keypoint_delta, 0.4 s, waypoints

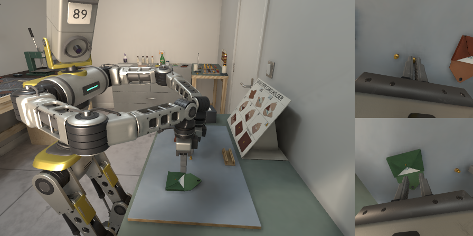R 23 426 603, 0 100 0, 7 0 100, 25. L 61 462 770, -14 99 1, 7 0 100, 7. Base. Camera 494, 0 38 93, 100 0 0

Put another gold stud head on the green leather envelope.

R501500503 L499487503501500493502500506 B500500500
